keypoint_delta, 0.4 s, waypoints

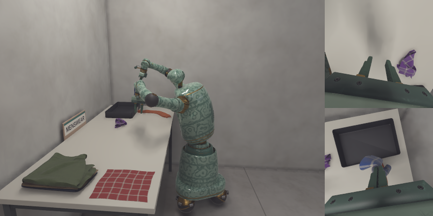R -224 358 2351, -31 94 17, 12 -14 98, 2. L -190 506 1832, -8 100 2, -96 -8 26, 38. Base. Camera 1436, 0 25 97, 100 0 0

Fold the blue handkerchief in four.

R519496441512505493511508484 L500500500 B500500500
